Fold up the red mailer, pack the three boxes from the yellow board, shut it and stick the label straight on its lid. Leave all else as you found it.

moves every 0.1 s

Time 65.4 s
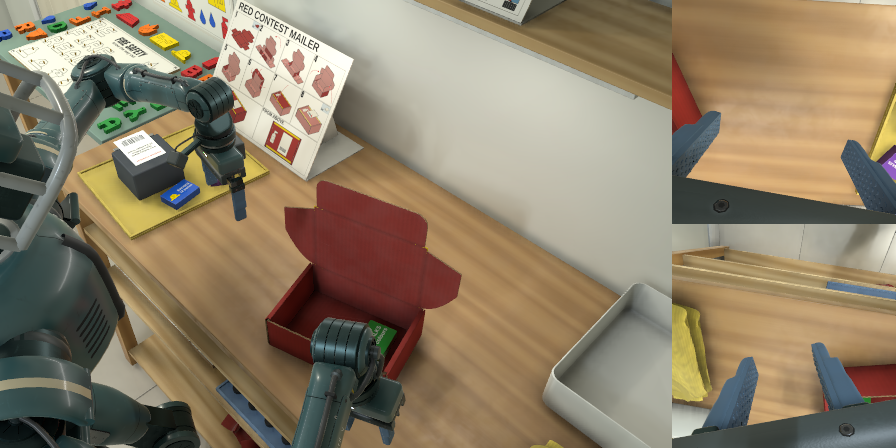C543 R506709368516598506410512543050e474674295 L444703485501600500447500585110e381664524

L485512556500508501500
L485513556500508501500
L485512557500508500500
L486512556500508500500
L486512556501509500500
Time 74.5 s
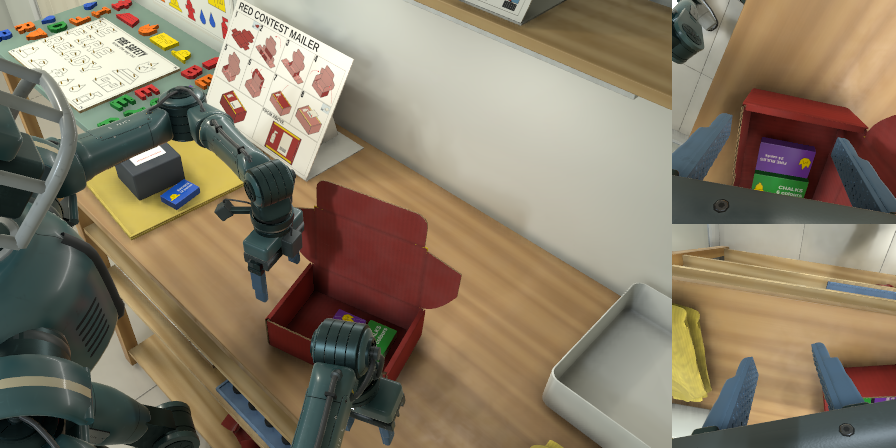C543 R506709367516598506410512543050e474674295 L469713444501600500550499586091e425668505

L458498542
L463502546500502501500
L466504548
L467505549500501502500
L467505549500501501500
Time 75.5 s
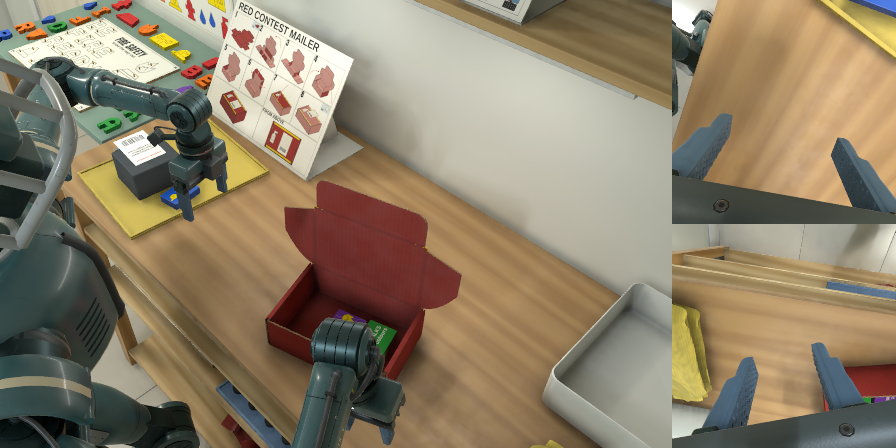C543 R506709368516598506410512543050e474674295 L430716497501600499554500584091e360665523

L468504548501501500500
L468505548501501500500
L468505549
L468505548500501500500e472495487
L471513543500502500500e480497489
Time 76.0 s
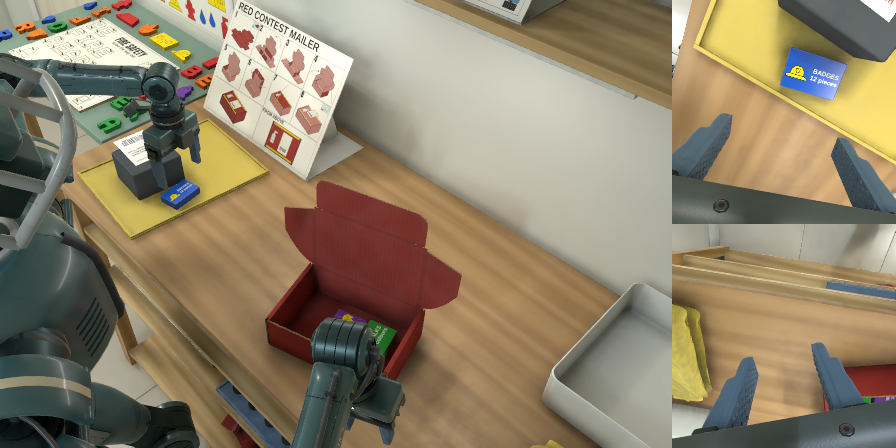C543 R506709368516598506410512543050e474673295 L413718524500600499556500583091e337660516

L476519536e486497492
L486514521
L496504507
hold
hold
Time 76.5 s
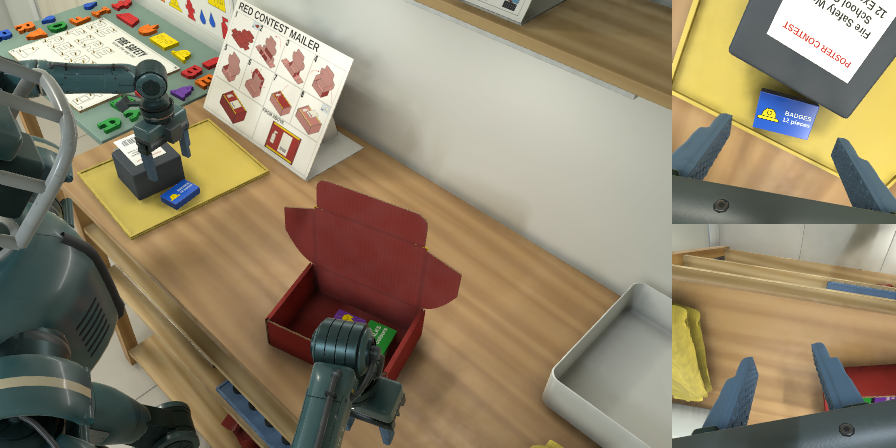C543 R506709368517598506410512543050e474674295 L406724534501600500557500582091e334659514

hold
hold
L501500499
hold
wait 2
L504503498500502501500
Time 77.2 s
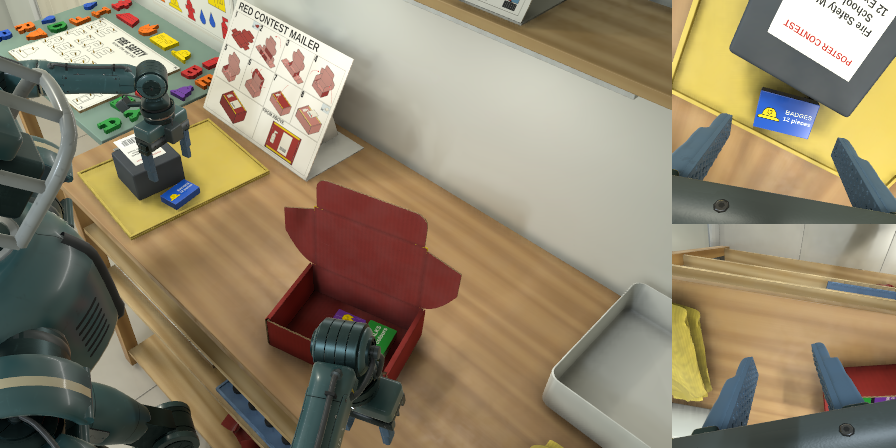C543 R506709368517598506410512543050e474674295 L406724533501600500557500582091e334659514

L507509497500503501500
L505528498500502500500
L501545499500501500500
L499544500
L500532500500500500473
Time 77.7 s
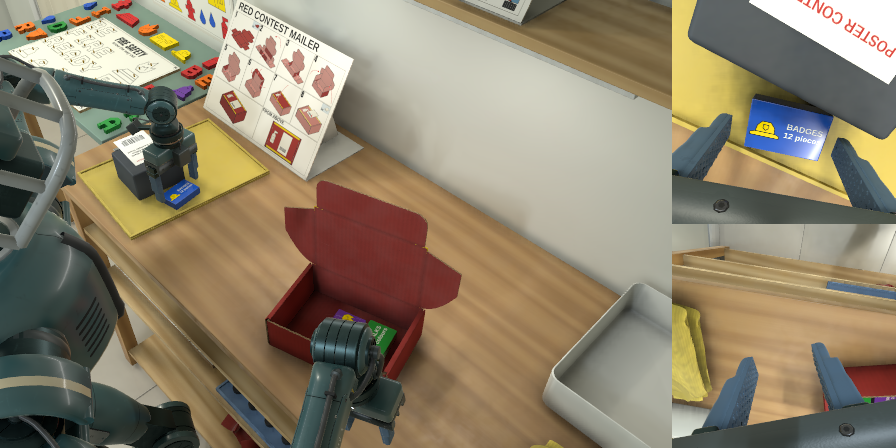C543 R506709368517598506410512543050e474674295 L408740533499600500560501580091e339660517

L500517500
L500505500
hold
hold
hold
hold
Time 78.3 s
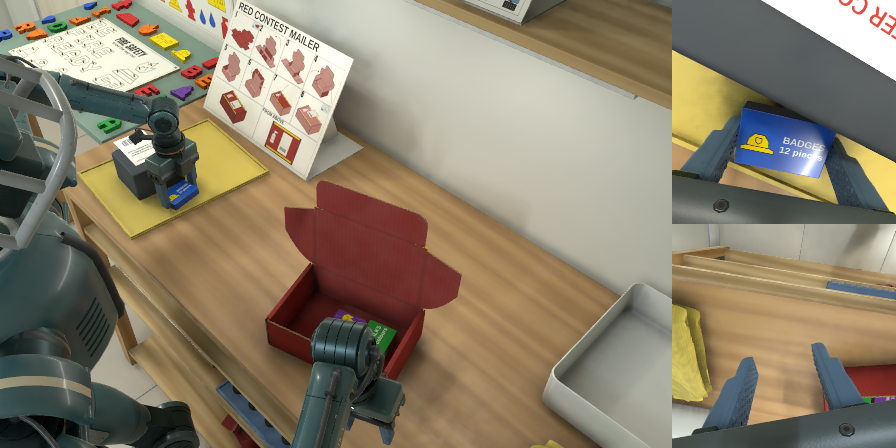C543 R506709368517598506410512543050e474674295 L408745533499600500559501580073e341660517

hold
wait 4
L500474500
L500449499
L504443492e487499494
L510451482500500500500e498504499
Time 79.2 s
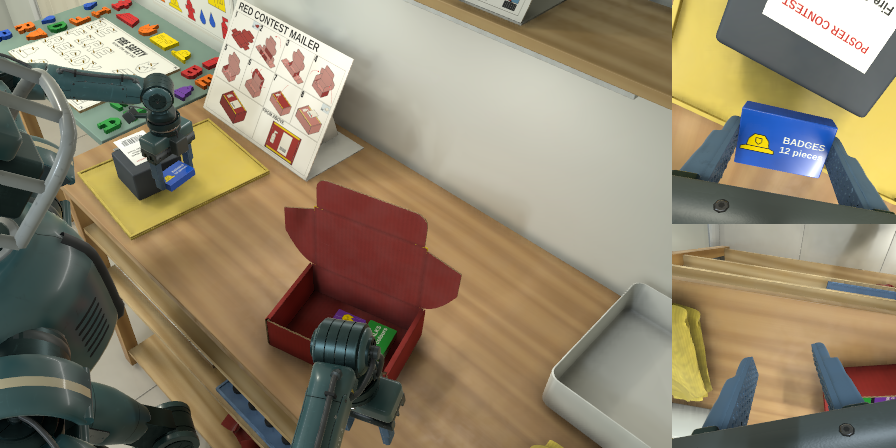C543 R506709367517598506410512543050e474674295 L409727531500600500559500580073e336659515

L519469468500499500500
L526487454500498500500
L530497448
L530501447499499500500
L529502447499498500500
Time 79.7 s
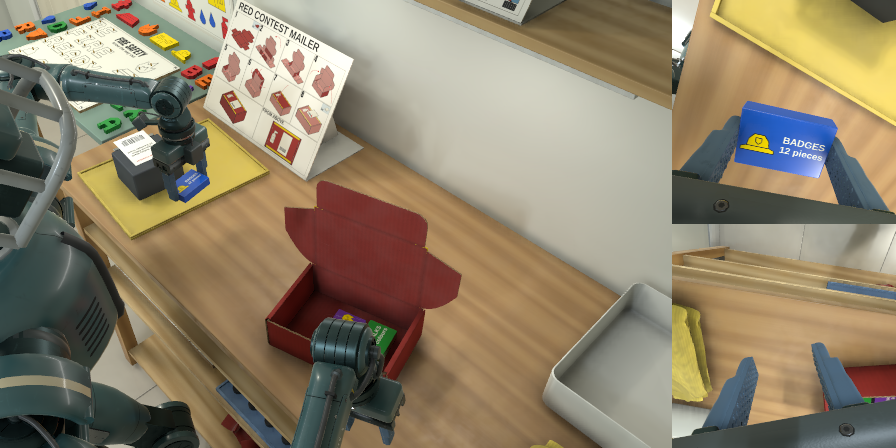C543 R506709368517598506410512543050e474673295 L422719507500600500557500582073e348662520

L529502448500498500500
L530501448500498500500
L530501448
L529502448500498500500e562510500
L529502448e563507495
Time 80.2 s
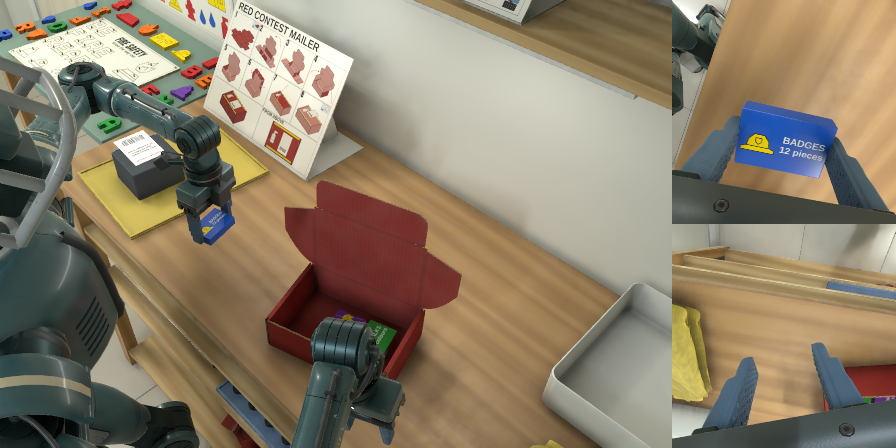C543 R506709368517598506410513543050e474673295 L438720478499600501554500584073e380669524

L529501448500498499500e565506487
L530501448
L534502452499498500500
L539502456499498500500
L544502461500498499500
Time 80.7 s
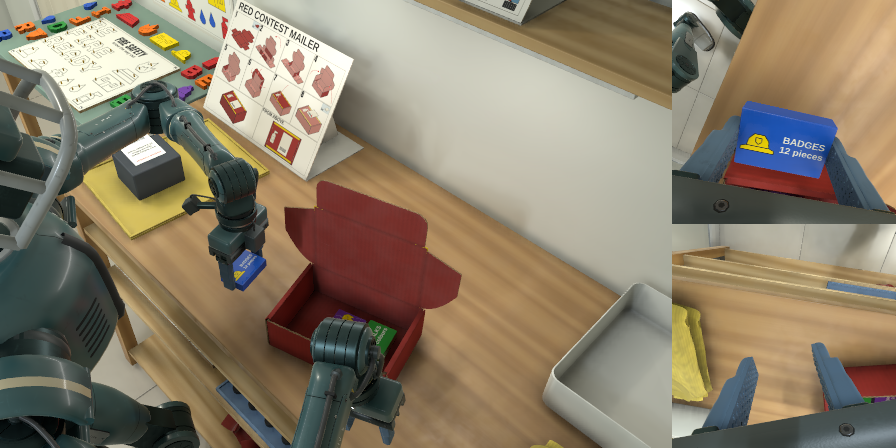C543 R506709368517598506410513543050e474674295 L457721451499600500551500586073e414672512

L549501466500498499500
L552501469
L549502473499499499500
L530501484
L510500496
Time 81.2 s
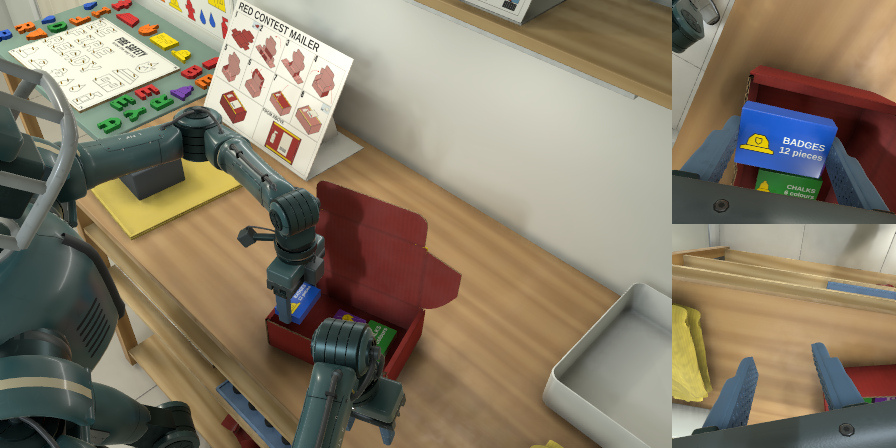C543 R507709367516598506410512543050e474674295 L480722435499600500549500587073e434673494

L501500501500500499500
L500500501
L502502503
L507512514
L512525524e493507507
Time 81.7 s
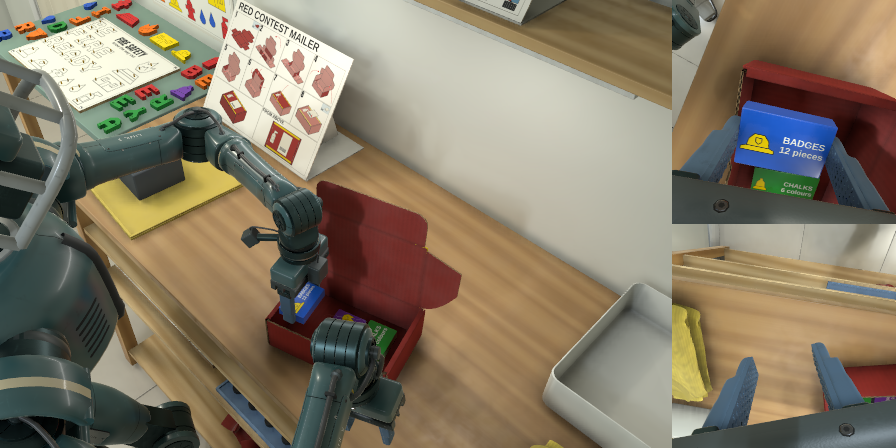C543 R506709367517598506410512543050e474674295 L482724437500600500549500587073e434674495

L509538518e494512504
L503544506
L500539500
L500529500500500500510
L500515500500500500508
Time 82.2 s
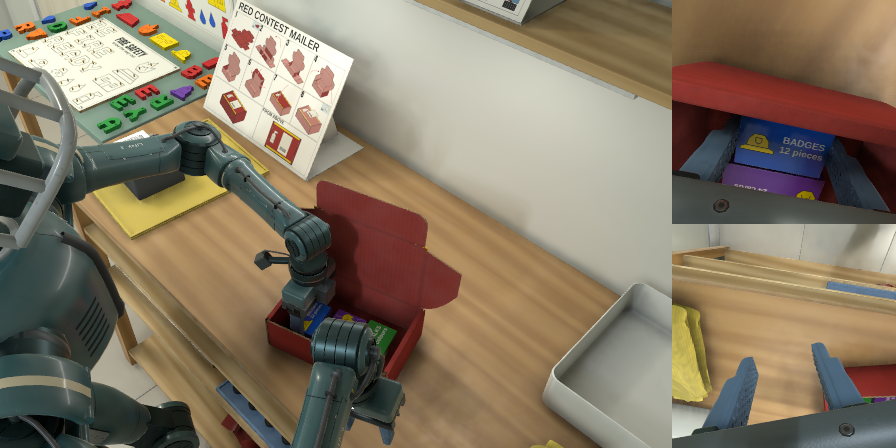C543 R506709368516598506410512543050e474674295 L485744442500600500549500587077e431682495

hold
hold
hold
L500501500
hold
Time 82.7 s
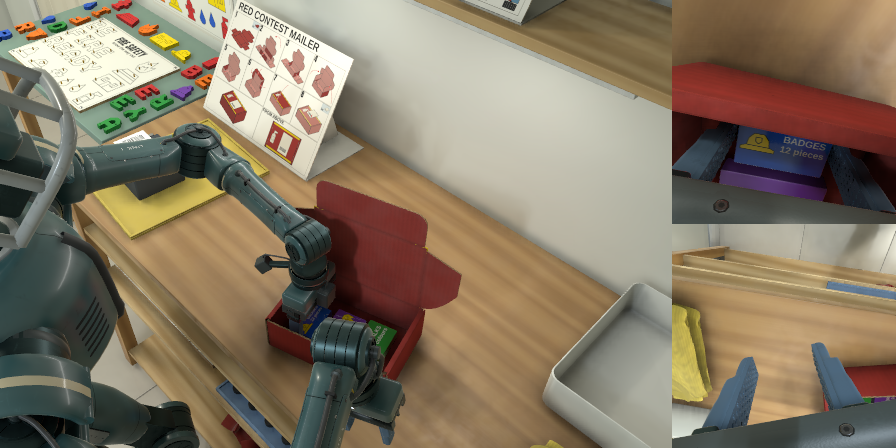C543 R506709368517598506410512543050e474674295 L485745442500600500549500587081e431683495

hold
hold
R510493505503493501486 L500477500
R520486509506486502500 L500455499
R522484510507483502500 L498449495
R522485510507483502500 L494452490499501500460e504477501
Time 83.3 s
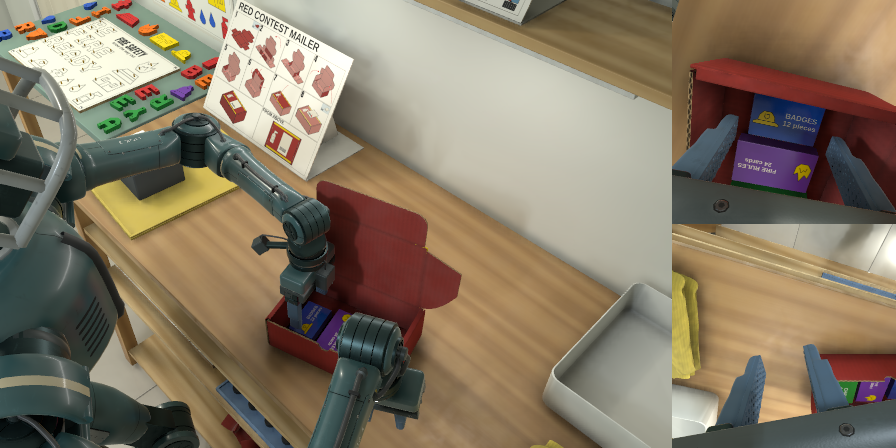C543 R513704371512598515404508527036e475673297 L484730441500600500549500587081e432677496

R522484511507483502500 L493452487496508497460e501476504
R522483510507483502500 L494452487492515494460
R522484510507483502500 L498451492489521492500
R522484510507483502500 L502449498488525490500
R522485510507483502500 L504449503487527490500
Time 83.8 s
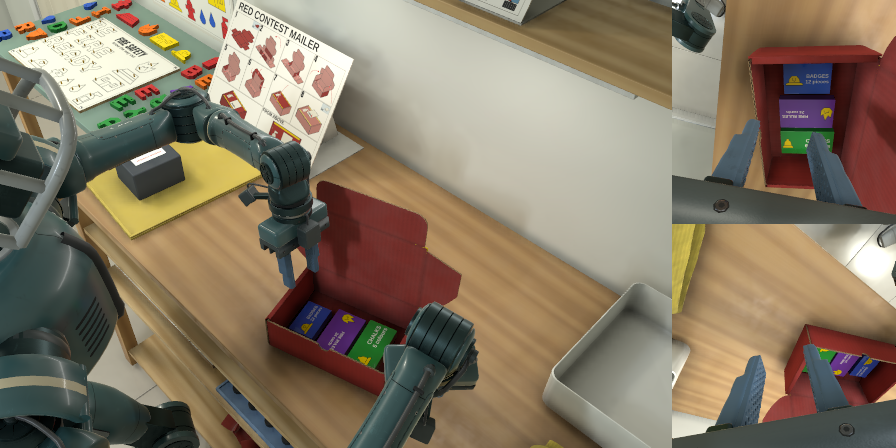C543 R526695376499595531400501495036e480671306 L482702436510598483574504568040e429667501

R521485510507484502500 L507451506487526490500
R521484510507484502500 L514454512488524491500
R520485509506484502500 L517460516490521492500
R512491505504490501500 L512477512494513495500
L504493504
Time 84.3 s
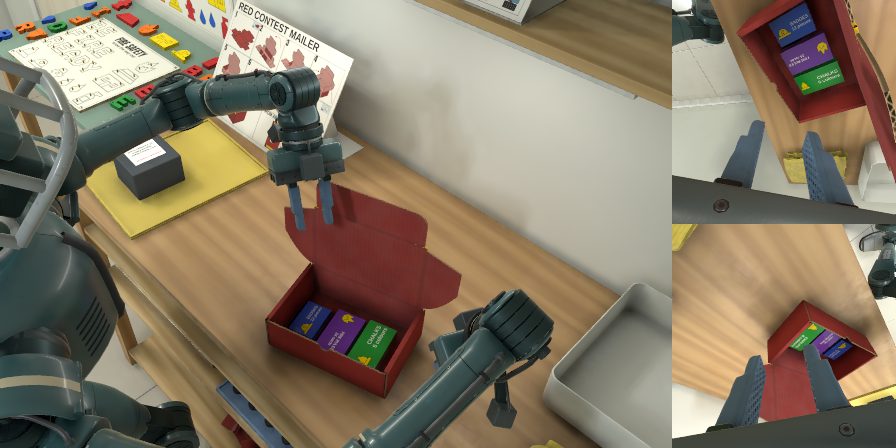C543 R536688381485590540405499467036e486666321 L488680442513591460595501532036e426663504

R501500499
hold
hold
hold
hold
B500499501
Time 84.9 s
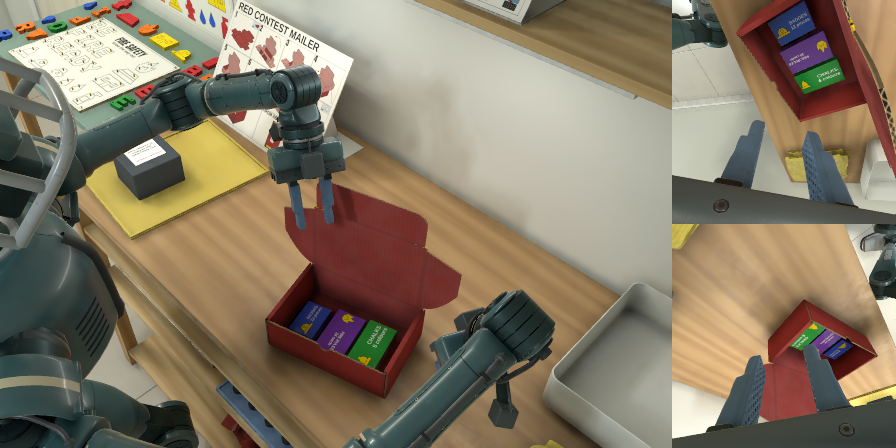C543 R536688381486590540405499468036e486666320 L488680442513591460595501532036e426663504

B500496505
B500492511
B500488517
B500484522
B500480527
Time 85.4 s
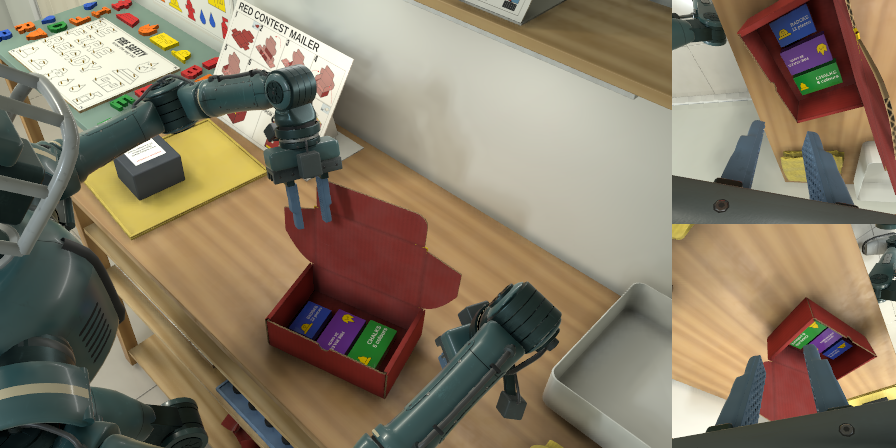C543 R538688384484591539407499463036e490666321 L487680442515591460593501537036e422663501

B500477532
B500474537
B500471540
B500469543
B500467546
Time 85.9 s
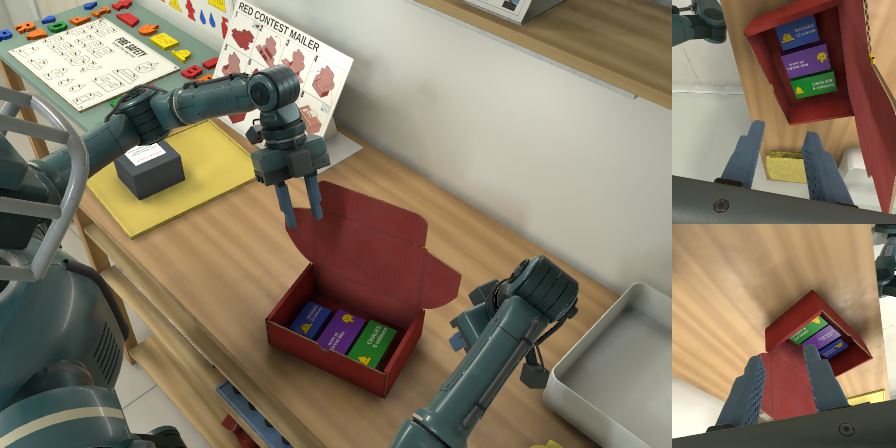C543 R542688393478591537413499450036e505666324 L484680443521591463587501550036e411663492

B501465549
B501464551
B501463552
B501463552
B501463552
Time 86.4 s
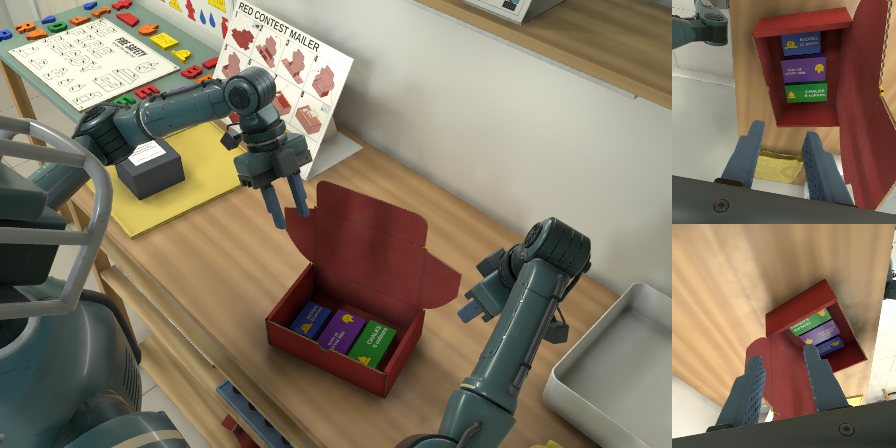C543 R546688406472591532425499434036e523666331 L479680444528591468575501566036e398664478

B500464551
B500465550
B501466548
B501468545
B500470541
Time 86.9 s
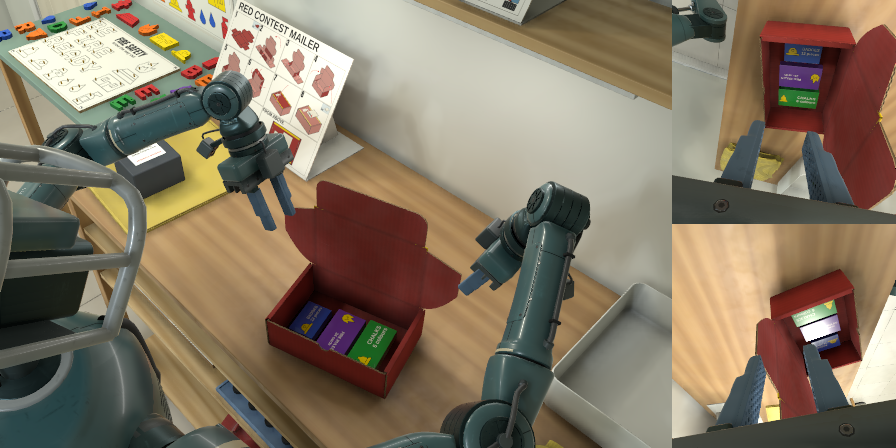C543 R547688420466591526439499421036e538666341 L474680444533591474561501579036e388663461

B500473538
B500476534
B500479529
B500483524
B500486519
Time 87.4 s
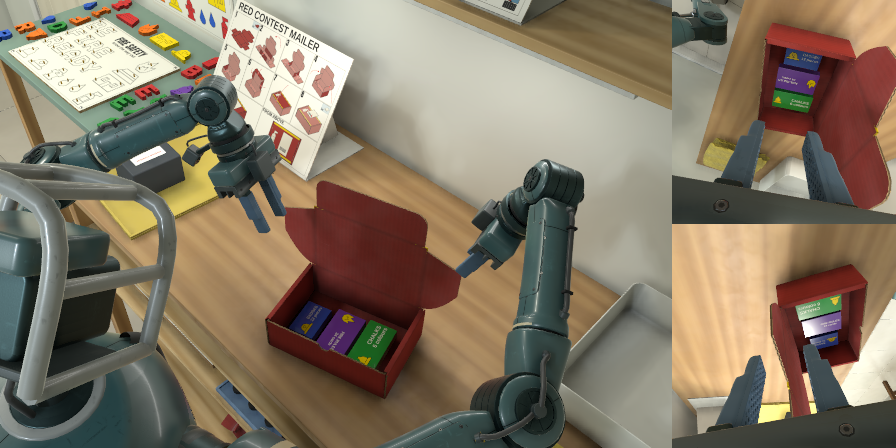C543 R547688428463591521449499414036e548666349 L471680443536591478551501586036e383663450

B500490514
B500494508
hold
hold
L501505519
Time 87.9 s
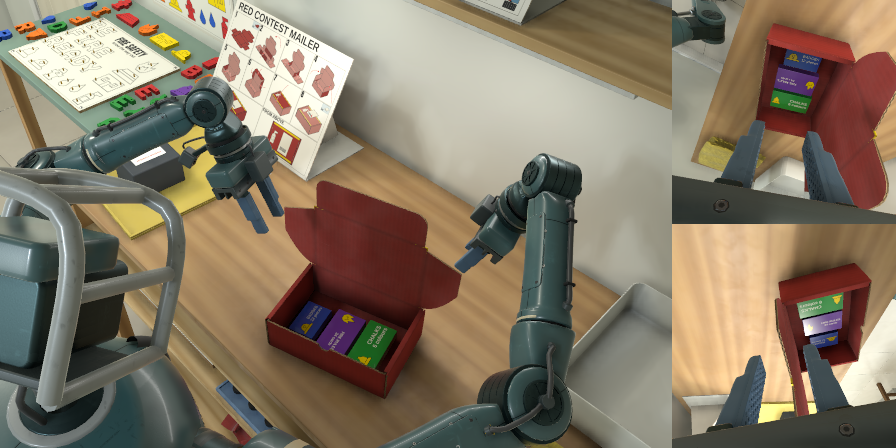C543 R546688430463591520451499413036e550666351 L470680443537591479549501587036e383663447

L503510538
L504513544
L505513543
L504512543
L504511540
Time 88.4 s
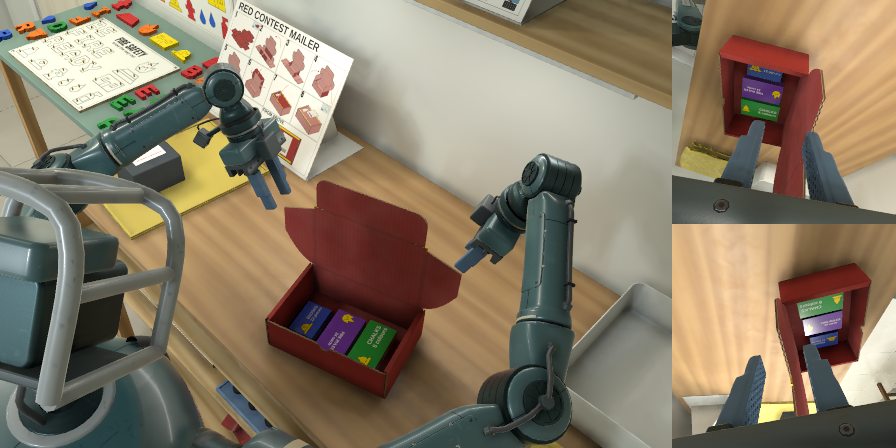C543 R546688430463591520451499413036e550666351 L472686466536591478549501587036e389664447

L502507525
hold
hold
hold
R495517503500500500486 L507515496501498499486
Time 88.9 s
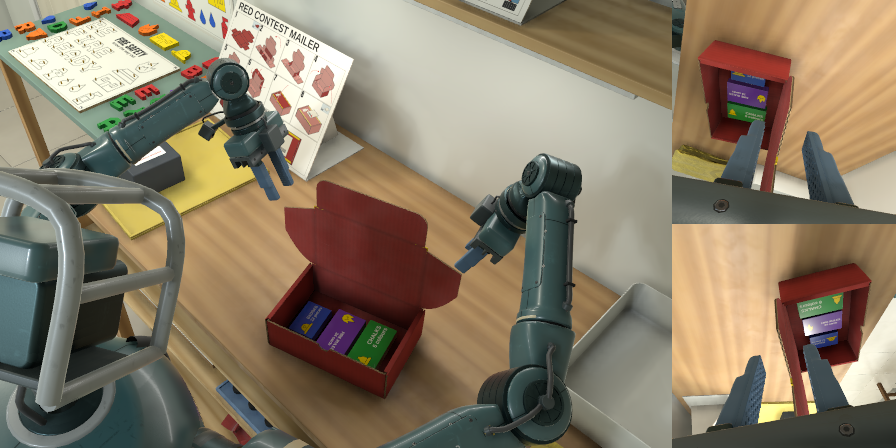C543 R546688430463591520451499413036e550666351 L473688472537591479549501587036e392664447

R489533505 L513530492501497499500e498515500
R488536506 L514535491e500516499
R489529506 L512528493e504511499
R492516504 L507516496e503507499
R497505501
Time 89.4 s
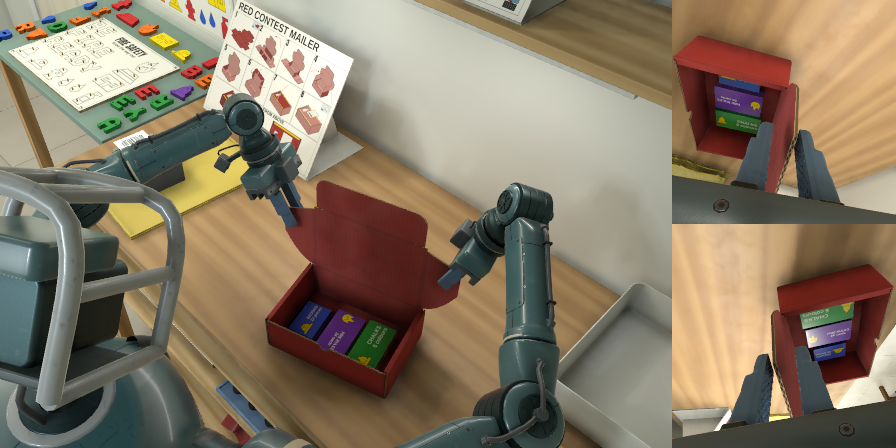C543 R541703433463590520451499413022e549674350 L479703468538591480546500589022e392671446

R500500500 L500500500
R501499500500500499478 L500499500500500500478
L500500500
R500500500500500500500
hold
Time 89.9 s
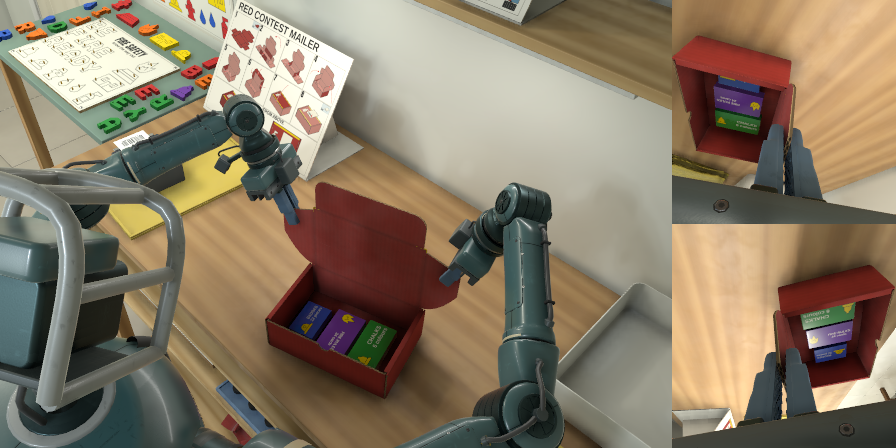C543 R541703433463591520451500413003e549674350 L479703468538590480546500589003e392671446

hold
hold
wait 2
R497500497500512500500 L498500496500488500500
R495500494501524500500 L497500492500476501500
R493500493501527500500 L497501490500473501500
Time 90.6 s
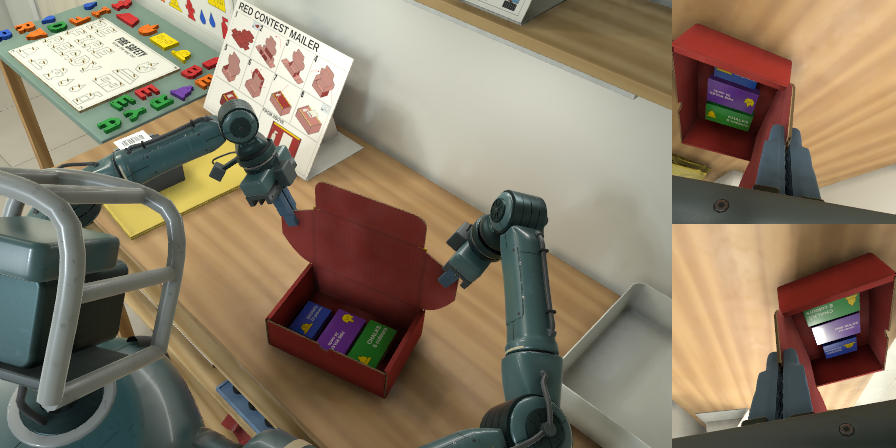C543 R540703431468591527436500423002e552676345 L478702467541590488530499595002e388672447

R493500494500527500500 L498501490499473501500
R492500495500527501500 L500501490499473501500
R492499496500527501500e505499485 L501501490499473501500
R491499497500528500500 L502501490499473501500
R491499497501528500500 L502501490500473501500
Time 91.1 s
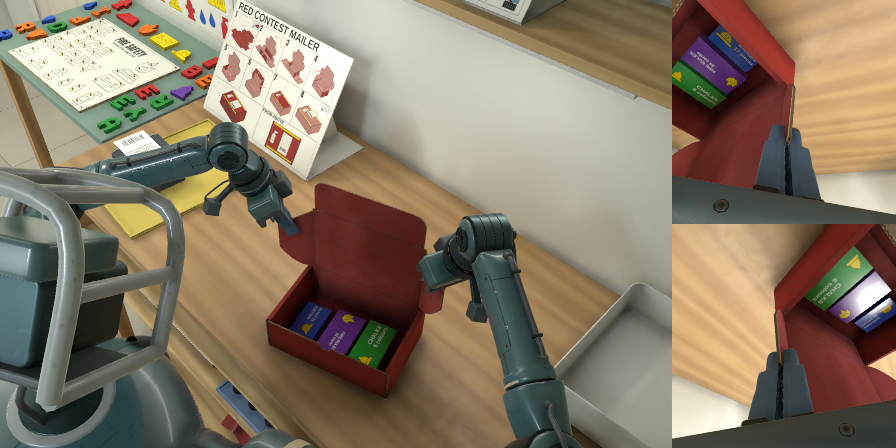C543 R536703428486591540406500466002e555677336 L478703462542590510478499598002e382672447

R490500497501527500500 L503501489500473500500
R490500498502526500500 L503501489501473500500
R489500498503527500500 L504502489501474499500e513495500
R488501498504527499500 L505503489502474498500
R487501499505526499500 L504503489503474497500
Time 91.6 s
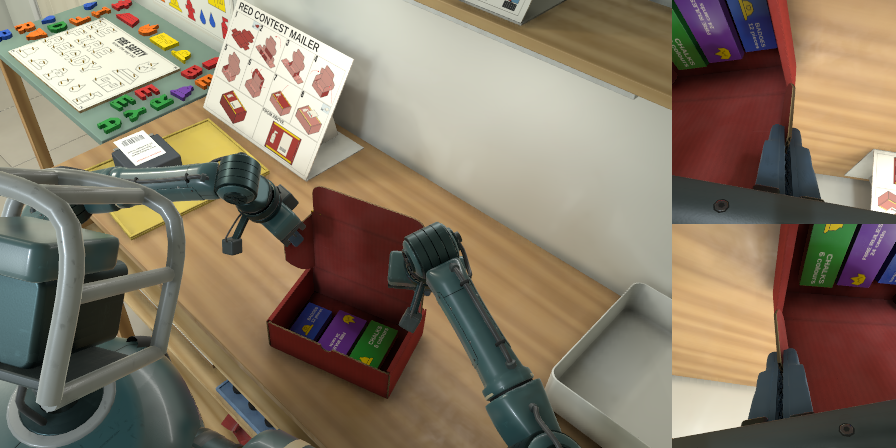C543 R530703427510589545402502518002e554678337 L479703456534588533432498574002e388671447

R487503498506525499500 L504505487503475496500
R485507493509522499500 L501509483505478494500
R484512488512518497500 L498514479508482493500
R485519484512510496500 L494521478509490493500
R487525482511502495500 L491527479509498494500
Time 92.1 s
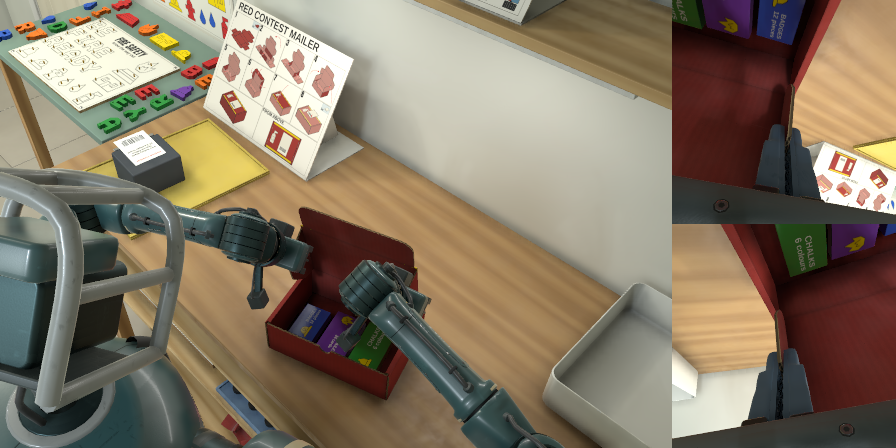C543 R523707422533576556416498554003e553684336 L479707447530575559410502543003e394675445

R490529483512499493500e501517476 L491532482512502493500
R492530486515498490500e498519476 L493533486515502492500
R494531489517498488500e496522476 L494534489518502491500
R495530492517498487500 L496533492519502491500
R496522495511499490500 L498525496513502494500e503516494
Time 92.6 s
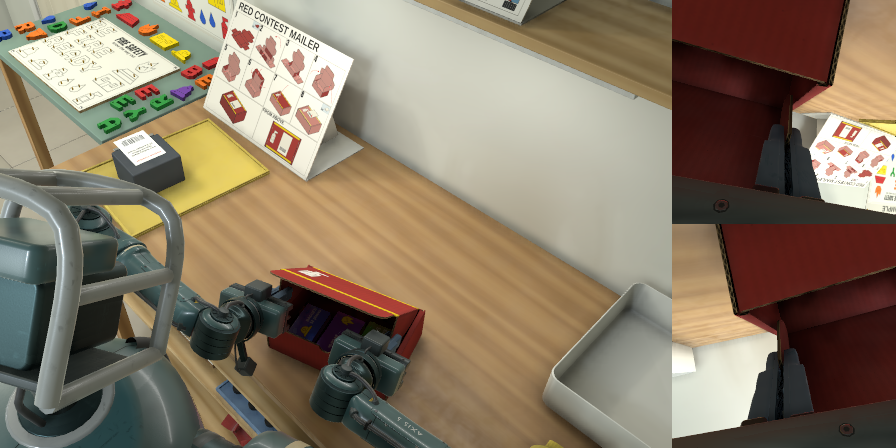C543 R519721414544544579414495551003e552695322 L475720440543543580411504546002e393687443

R497513498505499494500 L499517498506501498500e503507497
R498507501 L500511499501501501500
hold
R499504502497500500500
R499504502497500500514 L501507500498501503514
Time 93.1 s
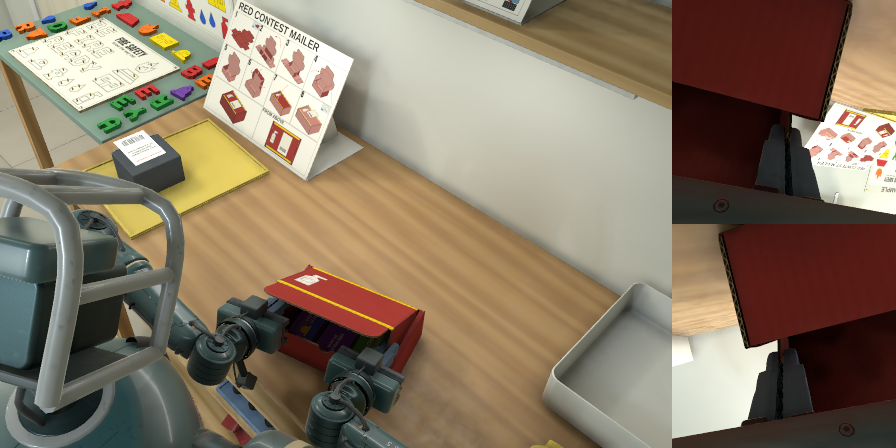C543 R519723413546535582414495550002e551698320 L474722439545534583411504546002e393689442

hold
hold
hold
hold
L500500500499500500500
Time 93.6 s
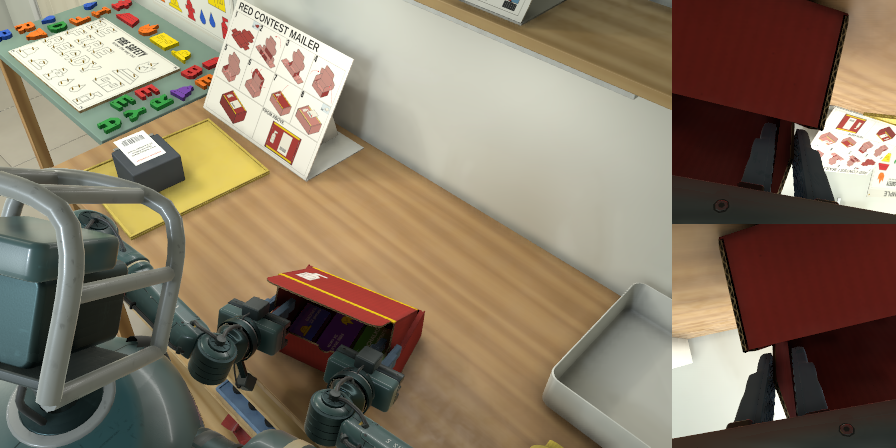C543 R518724414546537581414497550016e550698321 L474724439544537582412503547016e393689442

hold
hold
hold
hold
R506493481491496505514 L483492490493502508514
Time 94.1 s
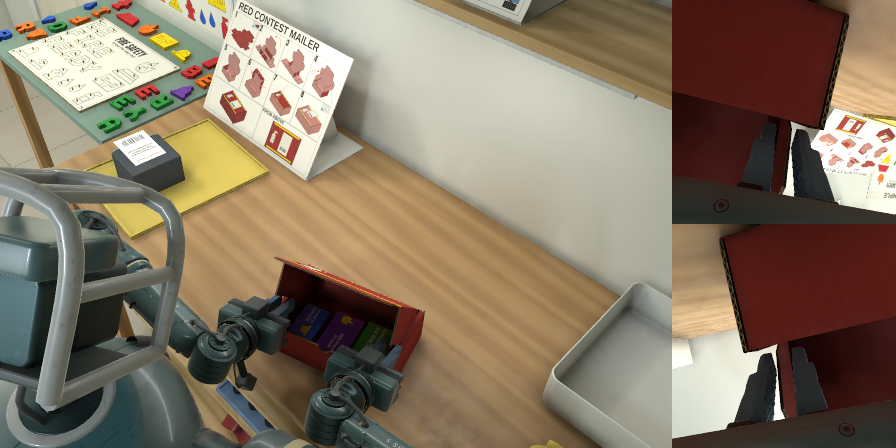C543 R518724414546538581414497550016e550698321 L475724439545537581412503547016e393689442

R512487464482491511500 L467484483486505515500
R519490470482488515500 L469483494486509517500
R527497485486487517500 L477487510489513517500e459466509
R531499496489488519510 L481488517491514516510
R528499505491490519500 L485485514492515514500
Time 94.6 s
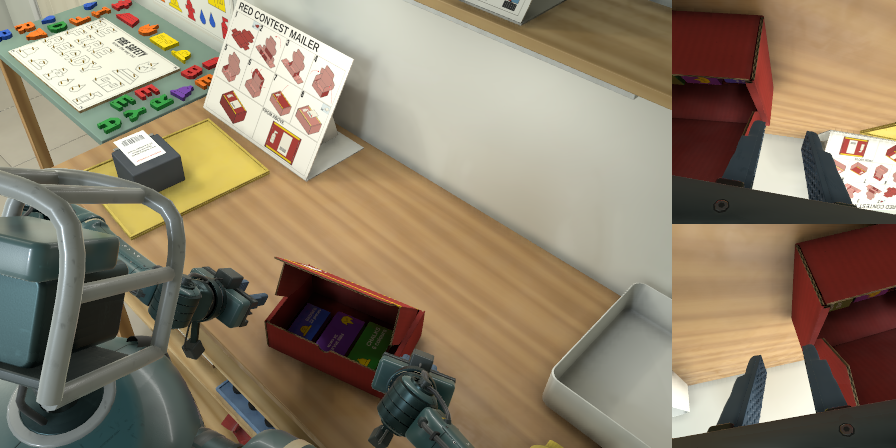C543 R530721402514568572407484533039e556675297 L460716439542566562423489563039e374675446

R524501513492491519500 L489484512493516513500
R522504520492492520500 L492483511495517513500
R520506530492492523500 L498477506496521512500
R517508537491492525500e503519546 L503472500497524512500
R514507536492493524500 L504473498499523511500
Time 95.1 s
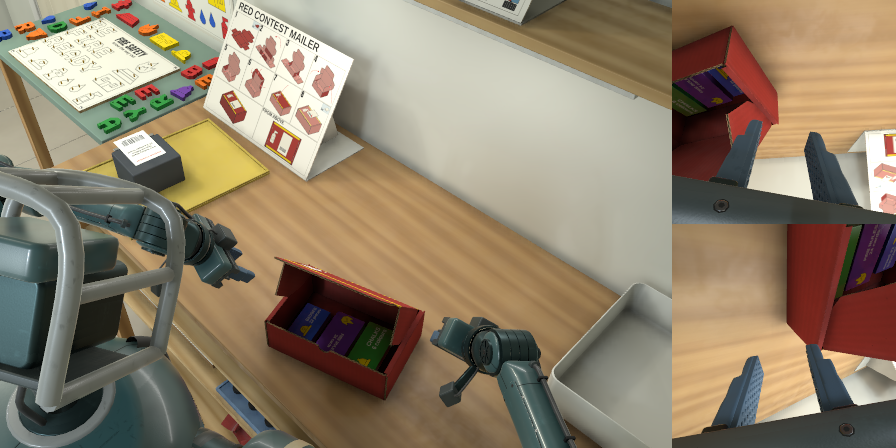C543 R542723416473576559416452524040e558677309 L457704443542581540456480587040e362661445

R513507532493494521500 L505475497499522509500
R512506530493495519500 L504477496499521508504
R506507528494495517500 L506479496500519507500e505485500
R500508526495496515500 L508481495501517506500e508487501
R498508525495497514500 L508481494502517505500e509490501
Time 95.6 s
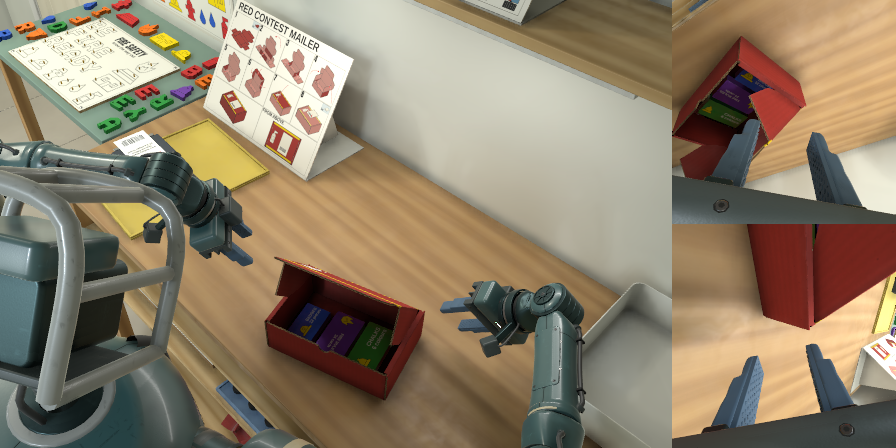C543 R546726433441566546436427522040e552684337 L460692441542588524495477597044e364653445

R490510525495498512500 L513482490503519503500e512491501
R473514525496499509500 L526482481508523498500e519492502
R459518525497499507500 L538482473512527493500e525493502
R453520524498500506500 L544484468514528490500
R460517519499501504500 L538488472512523491500
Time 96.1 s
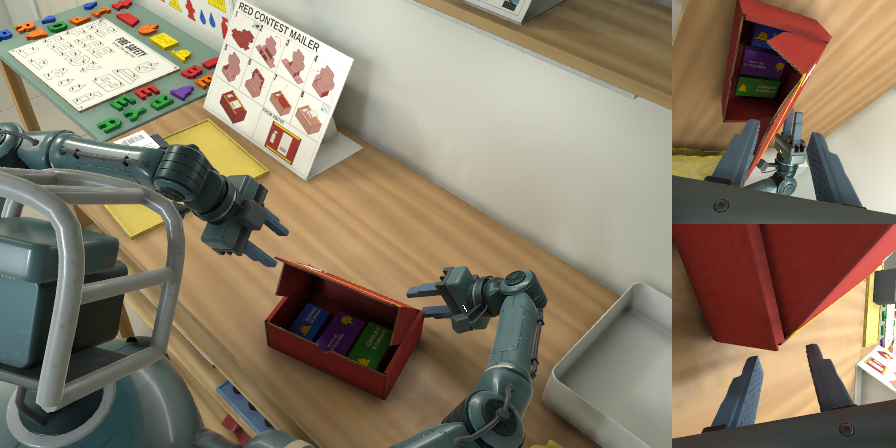C543 R529734447428557539449418526040e541690356 L476682429556581516535459584044e376649446

R479508510 L520493485506512495500
hold
R500500500500500500500
hold
hold
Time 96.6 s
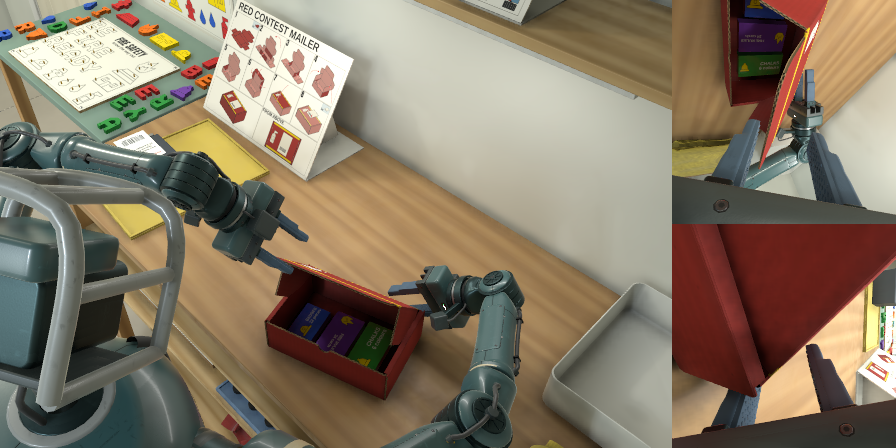C543 R523736449427556539451417526040e539692358 L481680425561578515542453578044e379649446

hold
R500500498 L503514496504500498478
R499499497 L508526494507500496500
R499499496 L514527499507501496500
R499499496 L518523506507501496500
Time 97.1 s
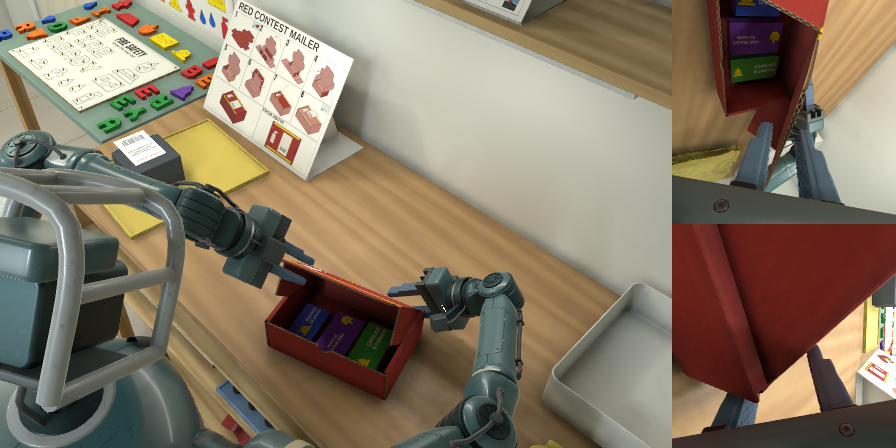C543 R523736448427556539450417526040e540692356 L486690425565573521540444573022e382653447

R499500496 L520522508507500496500
R499500497 L518520508506500496478
R500499498 L510513504505500497500
L503505500
hold
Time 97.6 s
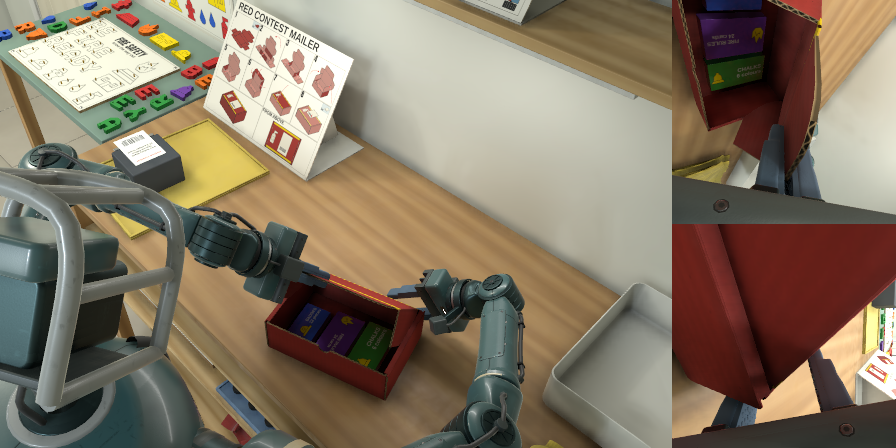C543 R523735447427556539450417526040e541693354 L492697427569567527536436567003e388659447

L500502499500500500500
hold
L500501500
L500501501501500499500
L502499504510500495500
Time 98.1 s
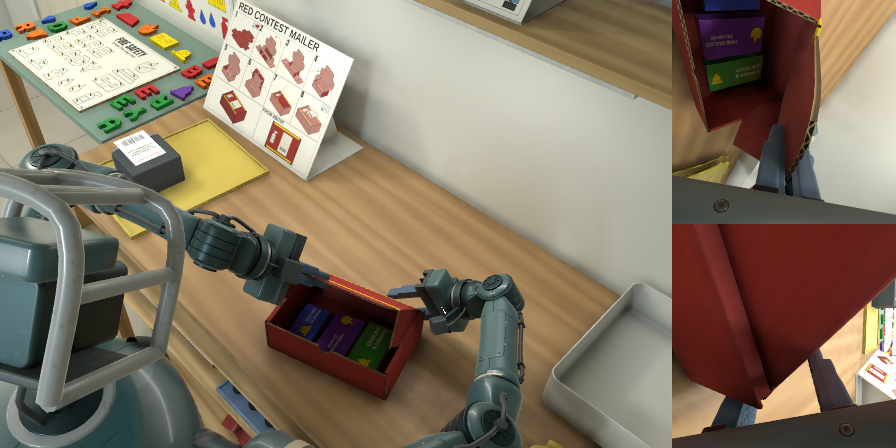C543 R523735447427556539450417526040e541693354 L492697427570565530535433565002e388660447

L504497508520500489500
L504497508525500487500e504513500
Re501497499 L503497507526499486500e505517499
L503498507527499485500e505521499
L504499507527499485500
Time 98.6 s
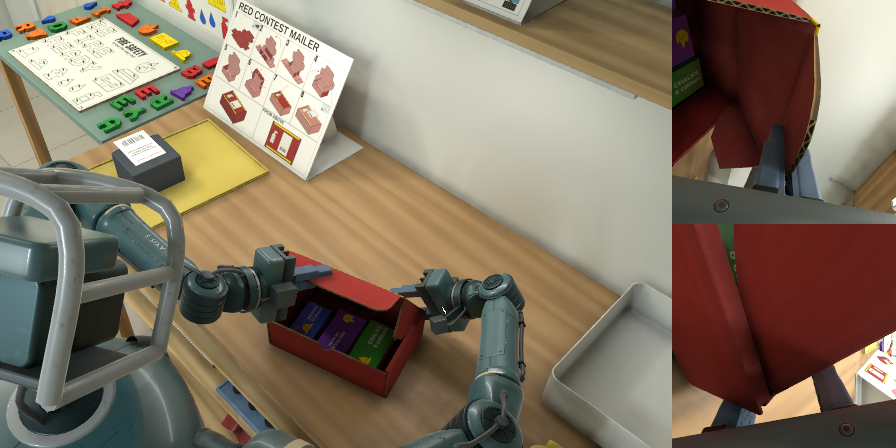C543 R523735447427556539450417526040e542692354 L494696430582526551514404526002e389668447

L503500507527498485500
L503501506526498486500
L502503504526498486500e509523495
L501505503526498486500e512521494
L501505503526498486500e512520494
